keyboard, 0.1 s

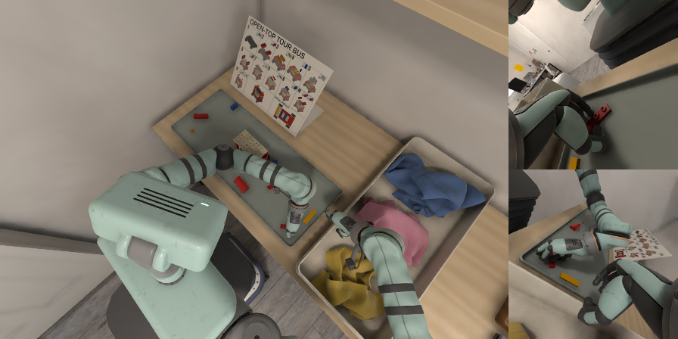R 218 779 132, -2 100 3, -50 -3 86, 14, tips 14 20 90, 14 58 92, 5 36 63. L 91 896 146, -1 100 -3, 14 3 99, 11, tips 14 -23 90, 14 -56 91, 5 -36 63. Base. Camera 897, -4 92 39, 100 4 0

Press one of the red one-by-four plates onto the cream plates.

L> x5 index 0 2 0
